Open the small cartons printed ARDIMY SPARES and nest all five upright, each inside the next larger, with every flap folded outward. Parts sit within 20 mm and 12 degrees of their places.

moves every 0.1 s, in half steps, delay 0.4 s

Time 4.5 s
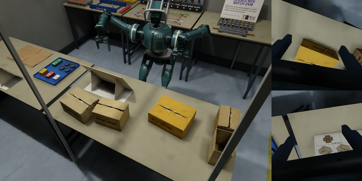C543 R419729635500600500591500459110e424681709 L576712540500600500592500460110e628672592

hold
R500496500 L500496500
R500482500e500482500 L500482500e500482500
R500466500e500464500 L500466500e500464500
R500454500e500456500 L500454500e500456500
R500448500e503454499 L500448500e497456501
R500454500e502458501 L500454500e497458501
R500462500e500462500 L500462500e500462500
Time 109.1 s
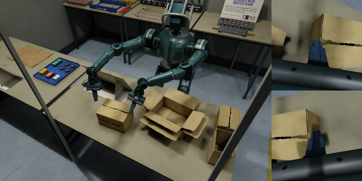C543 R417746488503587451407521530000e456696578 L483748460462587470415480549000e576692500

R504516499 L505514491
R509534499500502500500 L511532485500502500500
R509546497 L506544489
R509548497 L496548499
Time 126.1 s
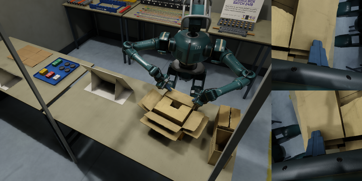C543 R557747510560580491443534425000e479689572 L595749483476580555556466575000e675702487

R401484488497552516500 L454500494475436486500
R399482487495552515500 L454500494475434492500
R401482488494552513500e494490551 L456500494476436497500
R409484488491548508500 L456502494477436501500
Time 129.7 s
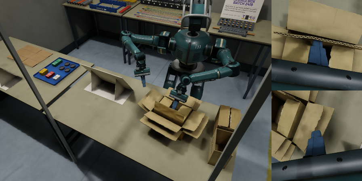C543 R507730504512586451401515501000e474681600 L553740450466582454420500560000e645685487

L506548475489498507500
L503538490491500508500
L500496500494500505500
L499450504496502499500
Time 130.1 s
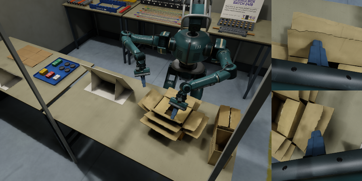C543 R507730504512586451401515501000e474681600 L550746438461577450420499560000e642690486

L501436517498512480500
L504454533498524460500
L503472545499534445500
L505488552503540438500
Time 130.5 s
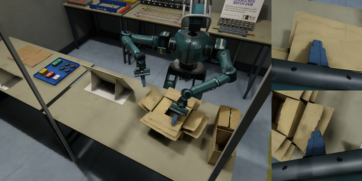C543 R507730503512586451401515501000e474682601 L551752434458572445420499560000e644694486

L503494556505544437500
L504494554509548438500
L504492554513548439500
L506494554516548444500
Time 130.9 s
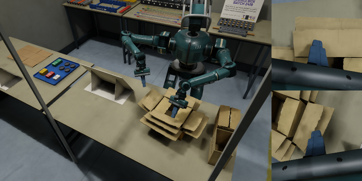C543 R507730504512586451401515501000e474681600 L551741440470581450434520572000e639684488

L516500562518544451500
L526504565517536461500
L529508555509520478500
L527508540502506492500
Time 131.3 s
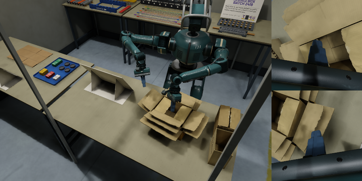C543 R507730504512586451401515501000e474681600 L552739453496592462477536590000e626681493

L519506521
hold
hold
hold
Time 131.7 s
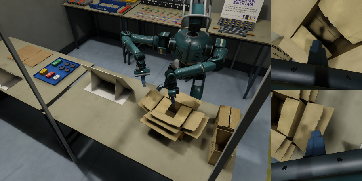C543 R507730504512586451401515501000e474681600 L557740466514595471511528595000e622679495

L504522495500498500500
L506544487500496500500
L507562485499496497500
L504570489495498494500
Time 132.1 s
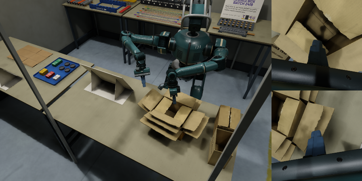C543 R507730504512586451401515501000e474681601 L559741469515594471512528595000e624678494

L502572494494498492500
L503564497492500491500
L513548492488500486500
L522528484485500481500
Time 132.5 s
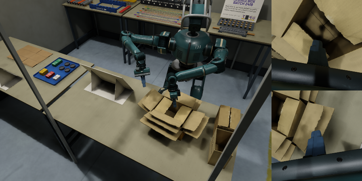C543 R507730503512586451401515501000e474681600 L560749467516594471510528596000e624683493

L522508484487500481500
L519492487491500489500
L511480493
L505470497500500500500
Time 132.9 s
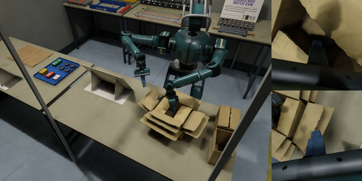C543 R507730503512586451401515501000e474681601 L562763465524590465512533594000e619690495

L503460497503500503500
L508452494505500506500
L516444488
L524442483501500503500
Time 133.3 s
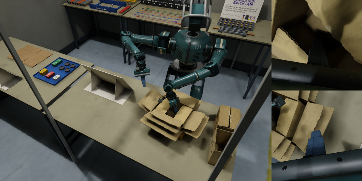C543 R507730504512586451401515501000e474681601 L565762462533585459515538591000e617690496

L533448477505500506500
L538456472509500511500
L544468468515500519500e576478480
R503502499 L546480466519500525500
